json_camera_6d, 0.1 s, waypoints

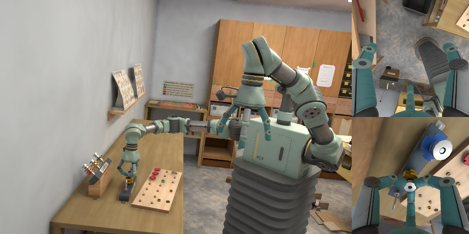R -241 309 1422, -10 97 21, 99 10 3, 17, tips 0 -17 131, 14 9 131, -13 9 131. L 198 55 800, -10 97 22, -69 -23 69, 142, tips 0 82 147, 71 -41 147, -71 -41 147. Base. Camera 711, 10 -97 -22
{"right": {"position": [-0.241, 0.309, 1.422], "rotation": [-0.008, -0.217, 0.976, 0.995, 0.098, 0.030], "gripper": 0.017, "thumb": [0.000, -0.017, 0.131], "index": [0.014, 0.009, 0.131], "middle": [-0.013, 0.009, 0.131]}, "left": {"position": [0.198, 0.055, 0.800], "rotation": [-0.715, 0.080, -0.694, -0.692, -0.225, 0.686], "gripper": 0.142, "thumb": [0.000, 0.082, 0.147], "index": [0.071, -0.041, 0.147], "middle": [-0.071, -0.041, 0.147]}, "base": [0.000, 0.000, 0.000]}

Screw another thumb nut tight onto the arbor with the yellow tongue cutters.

{"right": {"position": [-0.242, 0.308, 1.421], "rotation": [0.739, -0.074, 0.670, 0.667, 0.228, -0.710], "gripper": 0.002, "thumb": [0.000, -0.005, 0.124], "index": [-0.004, -0.002, 0.117], "middle": [0.002, -0.002, 0.118]}, "left": {"position": [0.197, 0.056, 0.800], "rotation": [-0.715, 0.079, -0.695, -0.692, -0.226, 0.686], "gripper": 0.142, "thumb": [0.000, 0.082, 0.147], "index": [0.071, -0.041, 0.147], "middle": [-0.071, -0.041, 0.147]}, "base": [0.000, 0.000, 0.000]}
